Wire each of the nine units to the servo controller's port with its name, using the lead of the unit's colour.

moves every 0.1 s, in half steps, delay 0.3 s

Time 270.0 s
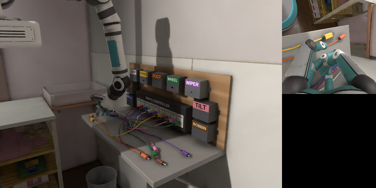C514 R441592514446575539549491587017t500481645i480506598m510513647r492511647l510503629e456446476

R465524497501514499500
R476524498501510499500
R487518498t500501500
R494514497t500501500
R499506499t500501500
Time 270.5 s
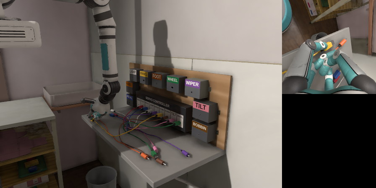C514 R432598515452575546559489580018t500480646i480506598m510513647r492511647l510503629e453449479

Rt500499500
R497500497r497501500
Rr496501501
Rt500500499r495502501
R500500497500502500500t500502498r494501502
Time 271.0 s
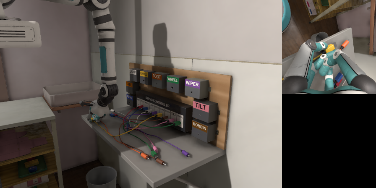C514 R431600515453575546560489580017t500480646i480506598m510513647r493511646l510503629e453451479

Rt500503502r498498501
Rt500504502r504493496
Rt500505501r503492496
Rt500506500
Rm499499499r503494496
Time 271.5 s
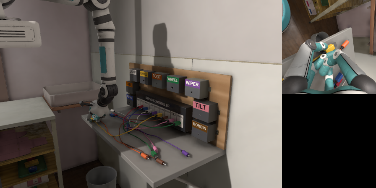C514 R431600515453575546560489579015t500483647i480506598m510514647r493510646l510503629e453451479

hold
Rt500505499m498498499r503493496
Rm498497499
Rm497496499r502493496
hold
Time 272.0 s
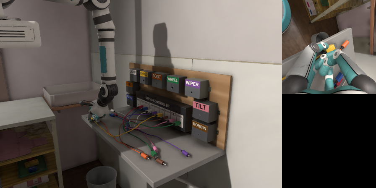C514 R431599515453575546560490579014t500484649i480506598m510514647r494510645l510503629e453451479

hold
R499500501501500499500m501500499
R499498501
R499494501m503501499
R499490499m502500499
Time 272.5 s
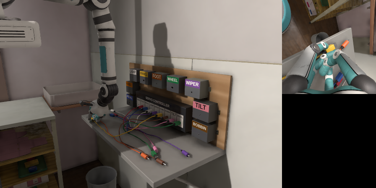C514 R431599515453575546560490579013t500484650i480506598m509513647r494509645l510503629e453451479

Rt500506498
Rm500498500
hold
hold
R511478506501504501500
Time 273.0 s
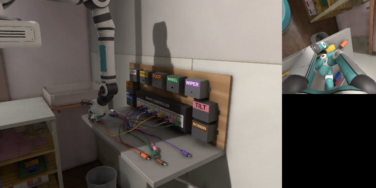C514 R431598515453575546560489579014t500484650i480506598m511514646r494509645l510503629e453450479

R524458511501512501500
R531448513500524503500
R532446514500532506500
R535444514500536506500
R535444511501538504500
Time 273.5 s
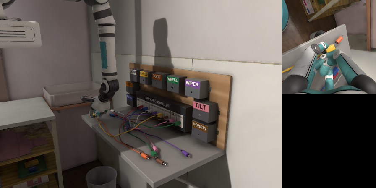C514 R436591517457574551568490573014t500484650i480506598m511513647r494509645l510503629e454443478

R535446509501538504500
R535446509500538506500
R539446507501538507500
R539448505503538506500
R541450500501538504500
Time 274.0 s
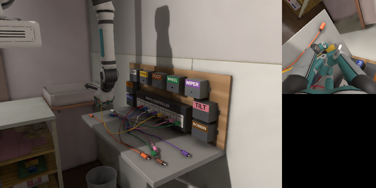C514 R446577521473573563589494545014t500484650i480506598m511513647r494509645l510503629e453430474

R543450496500538506500
R543450493500538506500
R546452491501538504500
R547456487501538504500
R549460482500538506500
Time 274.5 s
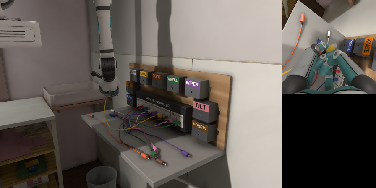C514 R458563522493572569599499511014t500484650i480506598m511513647r494509645l510503629e451417470

R550462481500538506500
R552464483501538504500
R553466484500538503500
R556468490498538504500
R557472497500538506500
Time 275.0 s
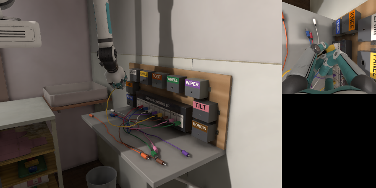C514 R471554518513572569598503479014t500484650i480506598m511513647r494509645l510503629e448409465

R558478504501538504500
R552484509501534504500
R542490513500526503500
R532494511499514501500
R521498508500506500500
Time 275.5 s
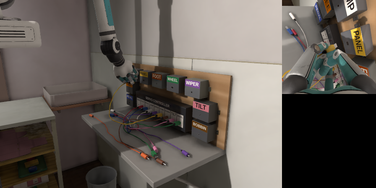C514 R487547517532573561584508446014t500484650i480506598m511513647r494509645l510503629e445403463

hold
R501498499
hold
hold
hold
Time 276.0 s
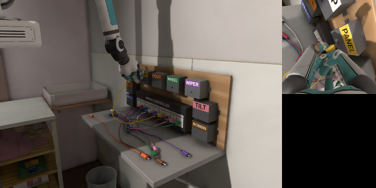C514 R493546520537573557578509438014t500484650i480506598m511513647r494509645l510503629e444404465

R506496503501498504500
R511494506504498507500
R514498503503498506500
R510502499
R504502499
R501502499
R501500499504498496500m498500500
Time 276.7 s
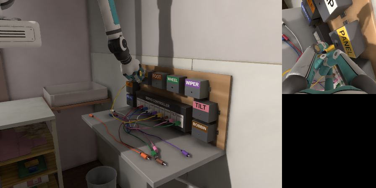C514 R495546521534574559579512440014t500484650i480506598m511513647r494509645l510503629e445405464

R504500499507496493500t500506498m496500500
R508498503501500499500m495500500
R512496508497504506500t500506498m495499500
R512496508497502506500t500507498m498499499
Rm502499500r504496497
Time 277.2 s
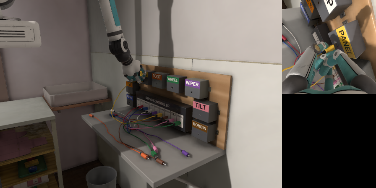C514 R496547522535571561580512441014t500483651i480506598m510514647r493508645l510503629e446406464

hold
hold
hold
Rt500496500m502503500r498503500
Rt500493501m503503500
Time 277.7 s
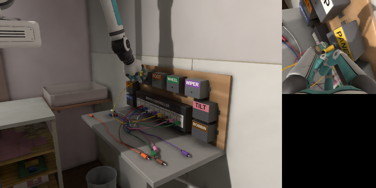C514 R498547523533574559579513440013t500483652i480506598m508513647r493508644l510503629e446406464

Rt500493501r498503500
Rt500493501m502502500r498503500
Rt500493501m503504501r498503500
Rt500494500m504504501r498503500
Rt500499500m504505502r498503500
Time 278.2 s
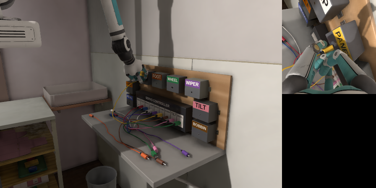C514 R498547523533573559579513440020t500477652i480506598m509514646r492510644l510503629e446406464

Rt500505497m505505502r498504500
Rt500504498m506505503r497504501
Rm505504503
Rm505503502
Rm504502502
